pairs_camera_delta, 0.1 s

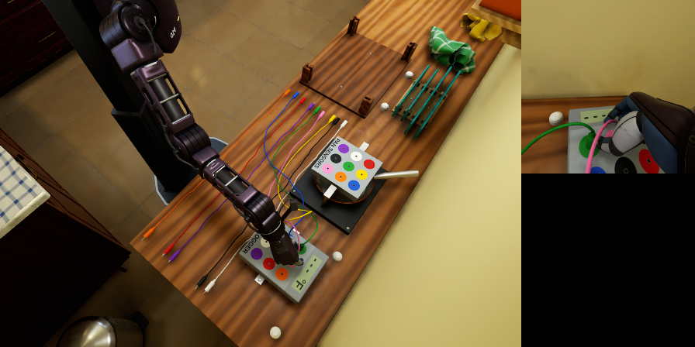R 106 223 842, 44 34 83, 23 85 -47, 12, tips 12 22 104, 13 57 105, 5 36 58, -8 34 55, -18 32 50. Base. Camera 942, -2 -46 -89

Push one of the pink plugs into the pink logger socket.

position x=-2 y=+10 z=+18 rotation rx=+0.9 ry=-0.6 rz=+0.3 grip=-1 thumb thumb_x=+0 thumb_y=+0 thumb_z=+0 index index_x=+0 index_y=+0 index_z=+0 middle middle_x=+0 middle_y=+1 middle_z=+4 ring ring_x=+0 ring_y=+0 ring_z=-1 little little_x=+0 little_y=+0 little_z=+0 | base forward=+0 left=+0 turn_left=+0.0
